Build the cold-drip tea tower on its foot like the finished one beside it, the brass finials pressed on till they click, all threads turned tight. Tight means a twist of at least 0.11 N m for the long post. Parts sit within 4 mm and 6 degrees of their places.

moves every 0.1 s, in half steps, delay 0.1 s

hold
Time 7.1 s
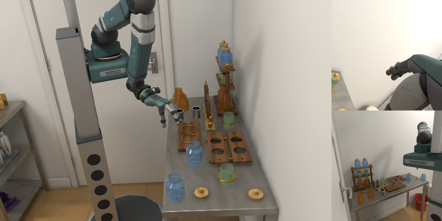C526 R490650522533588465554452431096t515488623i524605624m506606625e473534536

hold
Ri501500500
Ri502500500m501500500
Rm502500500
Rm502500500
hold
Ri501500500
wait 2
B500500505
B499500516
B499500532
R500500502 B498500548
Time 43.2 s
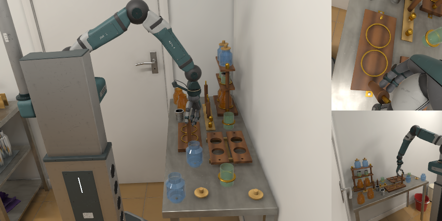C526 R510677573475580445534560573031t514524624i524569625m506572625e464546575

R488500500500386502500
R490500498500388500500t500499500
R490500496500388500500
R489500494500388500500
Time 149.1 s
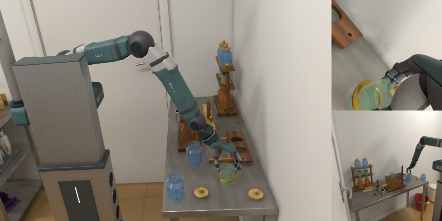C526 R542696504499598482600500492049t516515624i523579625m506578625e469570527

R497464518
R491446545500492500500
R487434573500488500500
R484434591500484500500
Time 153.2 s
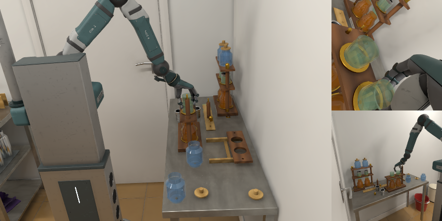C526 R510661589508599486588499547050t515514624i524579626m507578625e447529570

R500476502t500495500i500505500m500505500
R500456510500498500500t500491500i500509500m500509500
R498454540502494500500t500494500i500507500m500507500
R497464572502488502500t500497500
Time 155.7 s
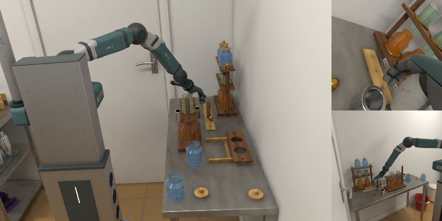C526 R525694658500600500580500560068t515505624i524587626m507588625e458575603

R502532498502502500500
R502534498
R500522498
R498510500
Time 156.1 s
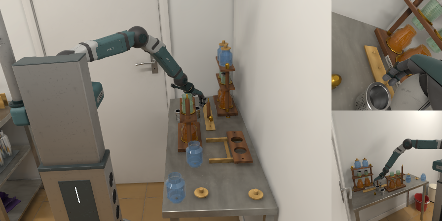C526 R526699658500600500581500559068t515505624i524587626m507588625e458580603

R500502500
hold
hold
Rt500505500i500496500m500495500
hold
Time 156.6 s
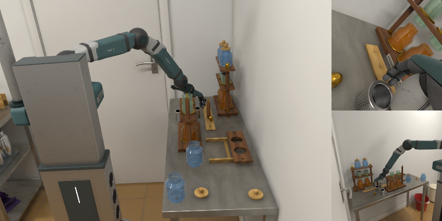C526 R525701657500600500581500559067t515505624i524587626m507588625e458581603

Ri500496500m500495500
Rt500504500i500495500m500495500
Rt500504500i500495500m500495500
Rt500504500i500495500m500495500
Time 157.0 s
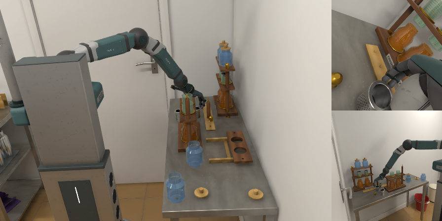C526 R525701657500600500581500559055t515511624i524581626m507581625e458581603

Rt500504500i500495500m500495500
Rt500504500i500495500m500495500
Rt501500500i500499500m500499500
Rt501505499i500498499m500499499
Rt501510499i499497499m500497499
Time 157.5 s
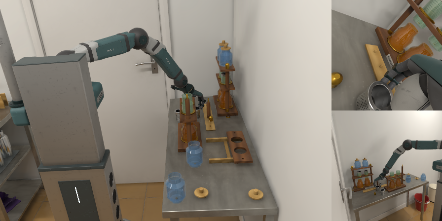C526 R525701657500600500581500559050t515512625i524577626m506576626e458581603

Rt500512499i499495499m500496499
R500490498t500510499
R498472498t500511499i500493500m500494499
R497446491500500500500
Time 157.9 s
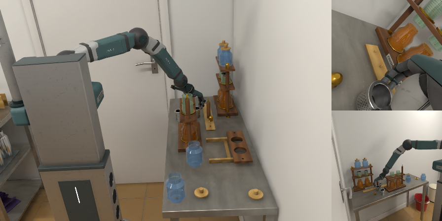C526 R525699657500600500581500559048t515514624i524578625m506576625e458578603

R493418481500502500500
R490398470
R487390464500504500500
R484388461500504502500
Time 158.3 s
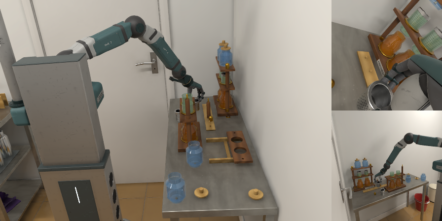C526 R524681653501600501582499558047t515514624i524577626m507576625e455558599

R484388459498504502500
R483390453498504502500
R480396444500506502500
R478404434500508502500
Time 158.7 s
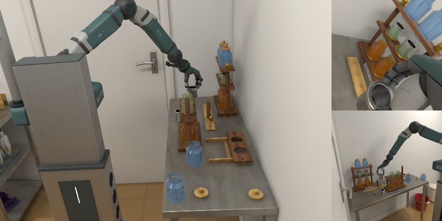C526 R520657643501600500584499555047t515514624i524577626m507576625e447538590

R476416421500510502500
R476436409500512502500
R475462403500514502500
R475488411500512502500
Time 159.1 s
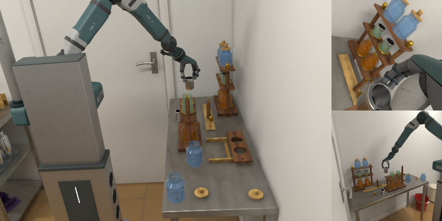C526 R515641626501600501588499548047t515514624i524577626m507576625e437524578

R481506428498510502500
R489510452498508502500
R495506477500504500500
hold
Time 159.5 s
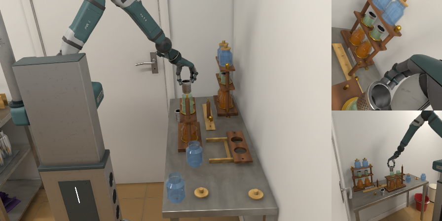C526 R511642613500600500591500541047t515514624i524577626m507576625e436521574

R500500498
hold
hold
R500508498500502500500
R500516498502504502500
